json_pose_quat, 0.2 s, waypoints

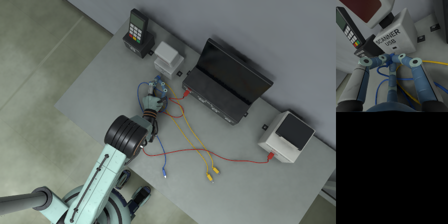R 603 160 43, 88 45 -17, 3 -41 -91, 6, tips 0 -13 146, 8 4 144, -9 7 146. Base. Camera 375 -106 1199, 12 12 -99, 61 -79 -2
{"arm": {"position": [0.603, 0.160, 0.043], "rotation": [0.475, -0.715, 0.267, -0.438], "gripper": 0.006, "thumb": [0.000, -0.013, 0.146], "index": [0.008, 0.004, 0.144], "middle": [-0.009, 0.007, 0.146]}, "base": [0.000, 0.000, 0.000]}

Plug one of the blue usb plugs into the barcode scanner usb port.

{"arm": {"position": [0.606, 0.160, 0.044], "rotation": [0.475, -0.714, 0.270, -0.437], "gripper": 0.000, "thumb": [0.000, -0.008, 0.144], "index": [0.004, 0.002, 0.142], "middle": [-0.004, 0.002, 0.142]}}
